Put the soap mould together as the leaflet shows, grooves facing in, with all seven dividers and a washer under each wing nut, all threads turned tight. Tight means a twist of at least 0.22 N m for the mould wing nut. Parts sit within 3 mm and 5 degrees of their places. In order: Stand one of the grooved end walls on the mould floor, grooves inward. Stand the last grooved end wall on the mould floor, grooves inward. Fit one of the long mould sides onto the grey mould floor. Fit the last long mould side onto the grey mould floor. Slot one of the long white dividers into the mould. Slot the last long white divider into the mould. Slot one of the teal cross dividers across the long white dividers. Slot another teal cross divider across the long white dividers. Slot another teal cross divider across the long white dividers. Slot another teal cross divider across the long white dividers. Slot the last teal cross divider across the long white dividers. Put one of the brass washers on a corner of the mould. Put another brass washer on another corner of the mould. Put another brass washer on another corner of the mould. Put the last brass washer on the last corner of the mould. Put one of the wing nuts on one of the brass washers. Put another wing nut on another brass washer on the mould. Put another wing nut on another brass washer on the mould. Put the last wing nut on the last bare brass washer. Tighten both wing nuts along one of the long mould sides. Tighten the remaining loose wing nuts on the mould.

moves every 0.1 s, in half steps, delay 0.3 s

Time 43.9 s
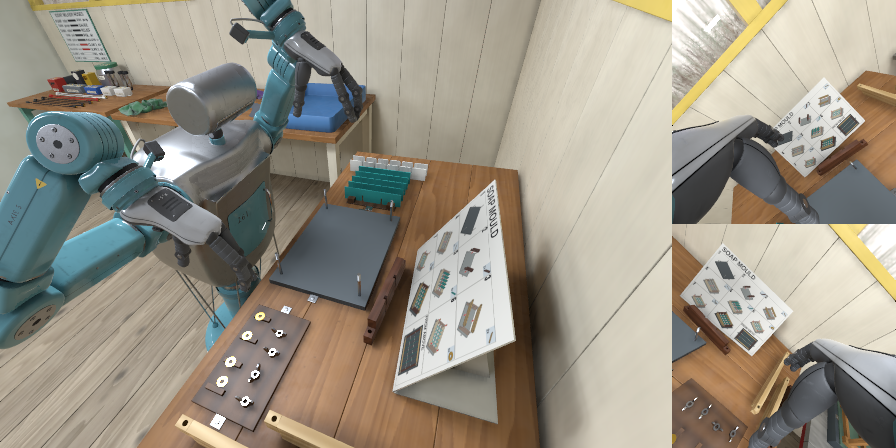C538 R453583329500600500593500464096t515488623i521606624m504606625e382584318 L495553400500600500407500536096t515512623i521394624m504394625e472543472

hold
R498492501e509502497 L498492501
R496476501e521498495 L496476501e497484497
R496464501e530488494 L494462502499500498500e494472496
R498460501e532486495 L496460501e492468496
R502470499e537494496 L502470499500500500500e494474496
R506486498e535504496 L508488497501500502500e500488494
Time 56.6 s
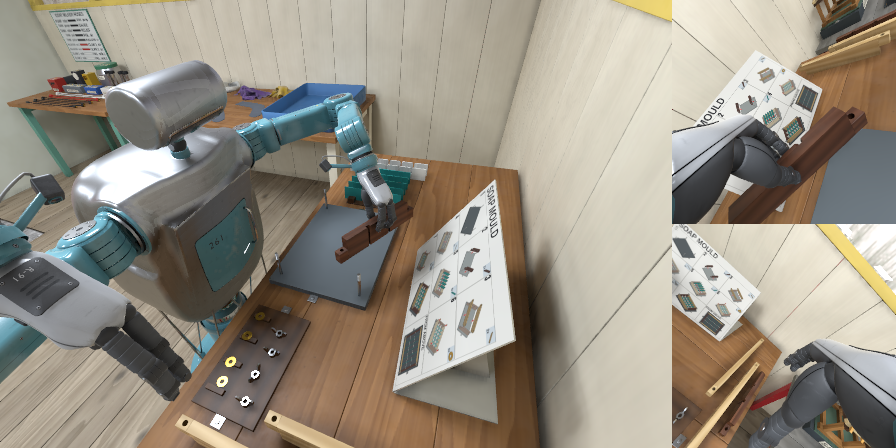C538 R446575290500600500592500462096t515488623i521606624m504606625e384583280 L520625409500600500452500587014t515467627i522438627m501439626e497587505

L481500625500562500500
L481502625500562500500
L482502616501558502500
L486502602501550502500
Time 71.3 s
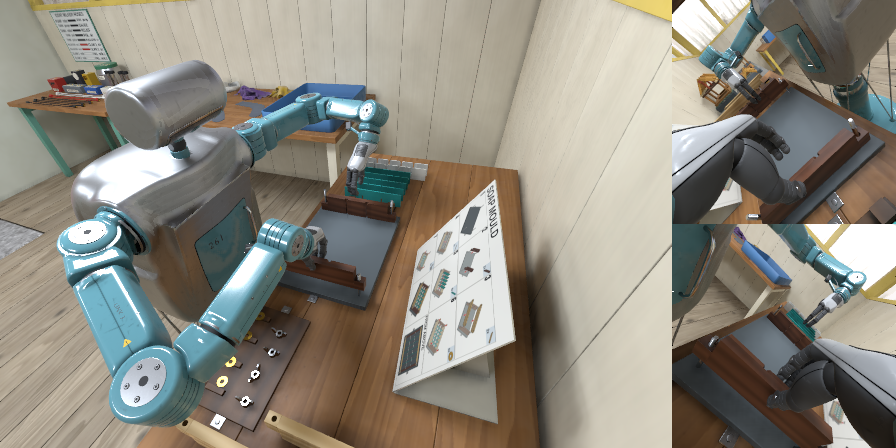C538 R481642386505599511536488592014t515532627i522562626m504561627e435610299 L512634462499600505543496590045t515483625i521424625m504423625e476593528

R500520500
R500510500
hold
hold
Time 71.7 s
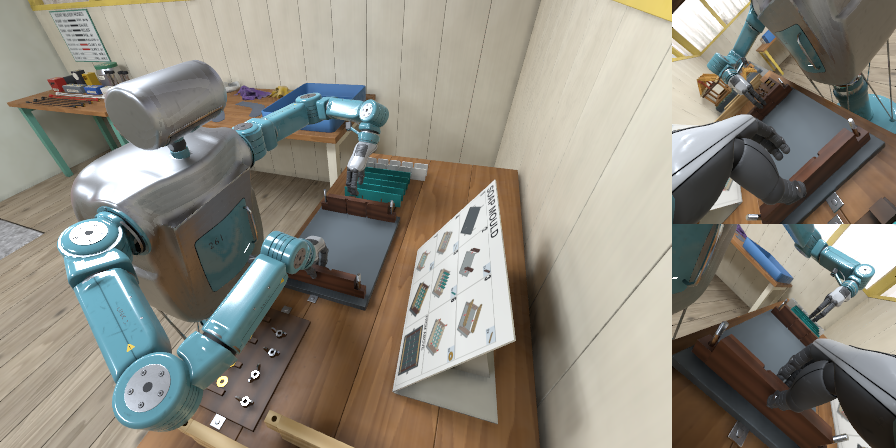C538 R481648386505599511536488592014t515533627i522562626m504561627e433614299 L512634462499600505543496590045t515483625i521424625m504423625e476593528

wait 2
R499504498t498506498i499492498m500492497
R499504496t501500500i500499500m500499500
R498504494t500499500i500501500m500501500
R498504494i500502500m500502500
Rt500499500i500502500m500502500
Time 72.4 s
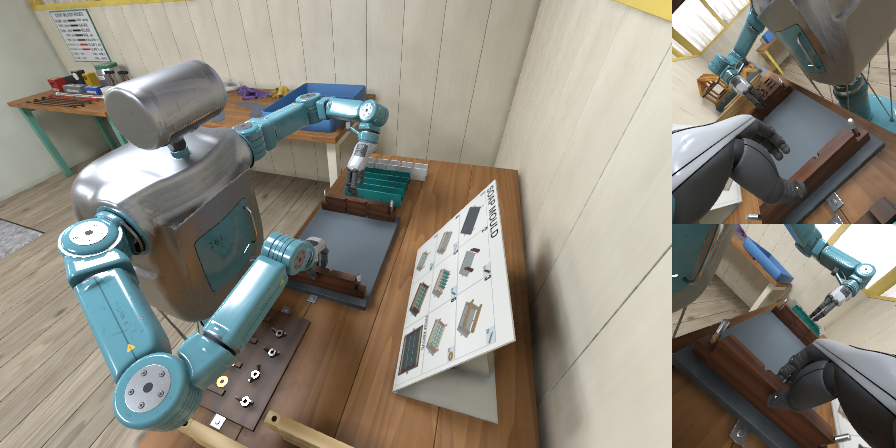C538 R481648386505599511536488592015t515531627i522561626m503561627e433614298 L512634462499600505543496590045t515483625i521424625m504423625e476593528

Rt500498499i500502499m500502499
Rt500493499i500506499m501506499
Rt500490498i499512498m501512498
Rt500487498i499515498m501515498
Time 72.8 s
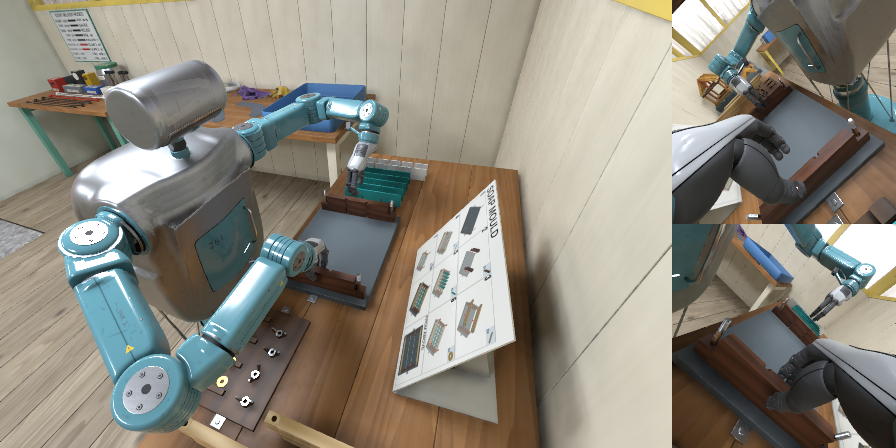C538 R481648386505599511536488592020t516530627i522565627m503565627e433614298 L512634462499600505543496590045t515483625i521424625m504423625e476593528

Rt500491499i499509500m500509499
Rt500495499i500502500m500502500
R500496500t500506500i500496501m500496501
R500480500i500495500m500495500e506482498
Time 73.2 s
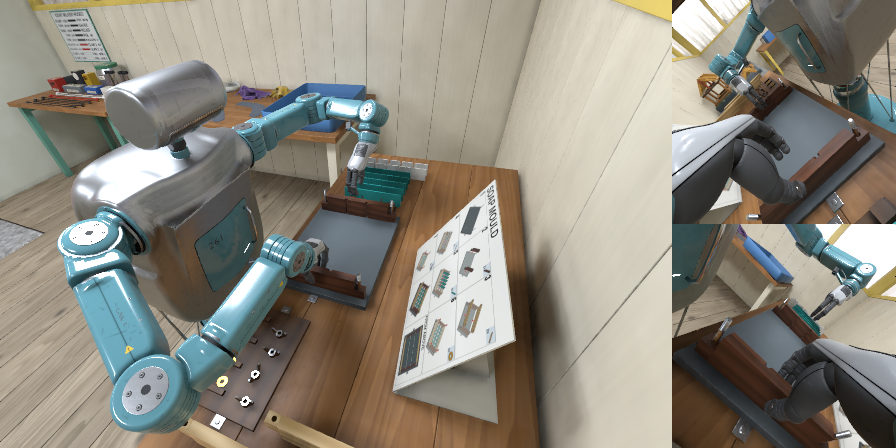C538 R481648385505599510536488592043t515519625i521578625m504578625e433614298 L512634462499600505543496590045t515483625i521424625m504423625e476593528

R499462496i500495500m500495500
R497440482i500495500m500494500
R493430460498500501500t499500500i500498500m500498500
R487448428t500507498i500496499m500498499
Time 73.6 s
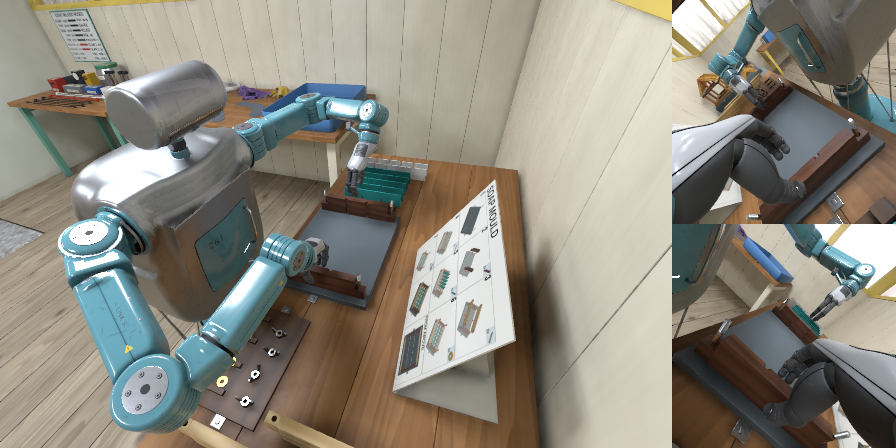C538 R481646385505599510536488592038t516522625i521575625m504575626e433611297 L512634462499600505543496590045t515483625i521424625m504423625e476593528

R483472399497500503500t499500500i500498500m500498500
R481490383497500503500t500505499i500496500m500497500
R479498379497500503500t501509498i500494499m500496499
R479502379495500504500t500498500i501500500m499500500e417488463
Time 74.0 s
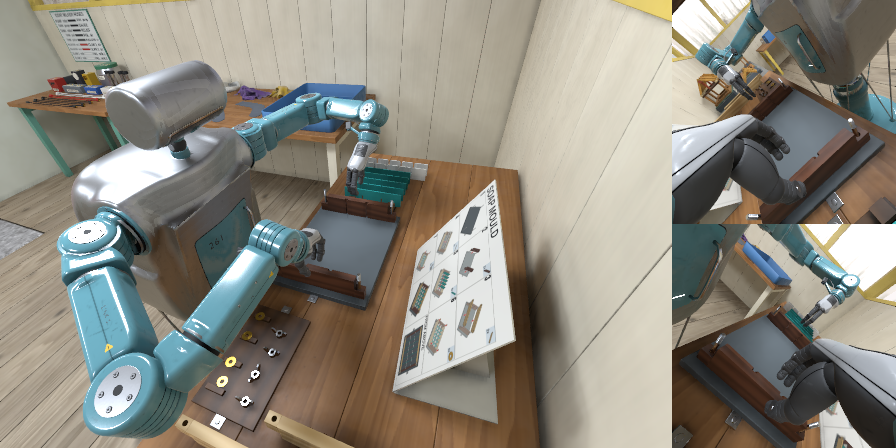C538 R479635375505599509536489593030t515526624i521571625m504571625e425605290 L512634462499600505543496590045t515483625i521424625m504423625e476593528

R479502379494500502500t500495501i500502500m500501500
R479500379494500502500
R479502379
R479502379497500503500
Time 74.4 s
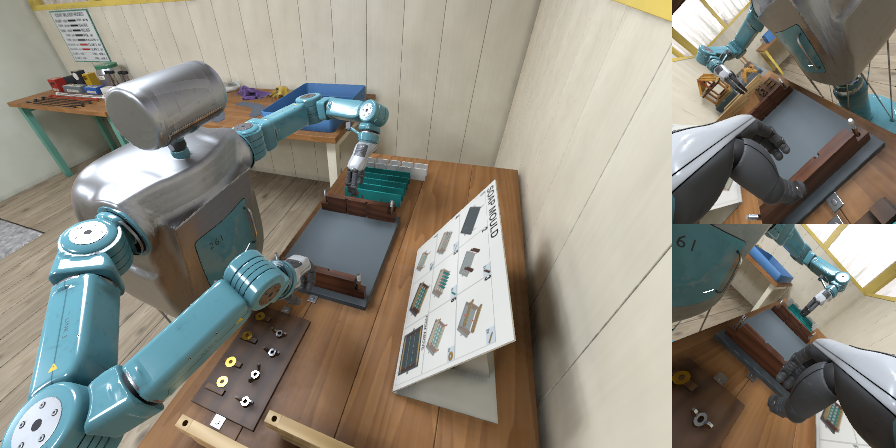C538 R474634350503600507537492593023t515530623i521567625m504569625e408604283 L512634462499600505543496590045t515483625i521424625m504423625e476593528

R479502379494502502500
R479500379494502502500
R479500379494500502500e473486496
R480502381495500504500e480486497
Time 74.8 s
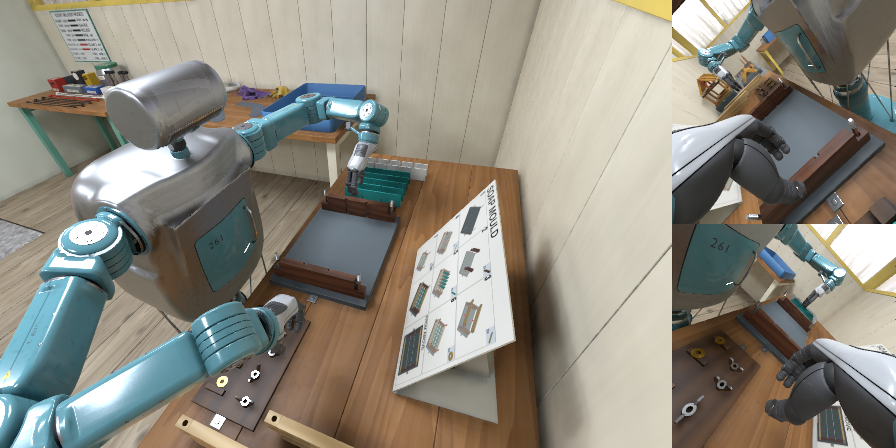C538 R470634325502600505537494593030t515524624i521570625m504570625e395602280 L512634462499600505543496590045t515483625i521424625m504423625e476593528

R480506386
R484526401494500502500
R488544423
R494552455
